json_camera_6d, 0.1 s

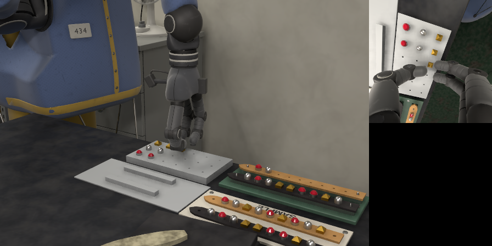R 0 49 994, 1 95 31, 35 -30 89, 13, tips 0 -18 158, 15 17 160, -15 17 160. Base. Camera 396, 0 -95 -32
{"arm": {"position": [0.000, 0.049, 0.994], "rotation": [-0.936, -0.104, 0.335, 0.351, -0.297, 0.888], "gripper": 0.013, "thumb": [0.000, -0.018, 0.158], "index": [0.015, 0.017, 0.160], "middle": [-0.015, 0.017, 0.160]}, "base": [0.000, 0.000, 0.000]}

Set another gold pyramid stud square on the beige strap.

{"arm": {"position": [0.000, 0.056, 0.996], "rotation": [-0.936, -0.104, 0.335, 0.351, -0.297, 0.888], "gripper": 0.013, "thumb": [0.000, -0.019, 0.159], "index": [0.015, 0.017, 0.160], "middle": [-0.015, 0.017, 0.160]}, "base": [0.000, 0.000, 0.000]}
